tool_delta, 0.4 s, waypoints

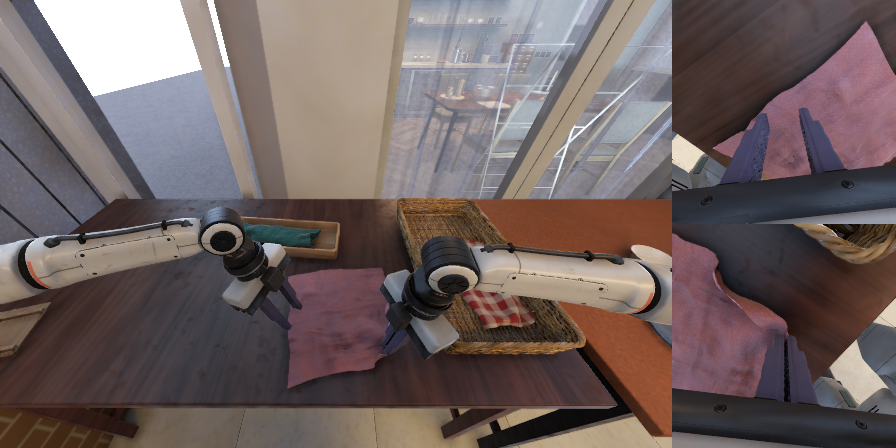R 110 489 193, -15 99 0, 40 6 -92, 2. L -103 484 258, 30 95 -3, 39 -9 92, 38. Base. Head 0 40. Camera 534, 0 64 77, 100 0 0

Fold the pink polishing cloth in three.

R500500500500500501498 L470416490515526535500 B500500500 E500499
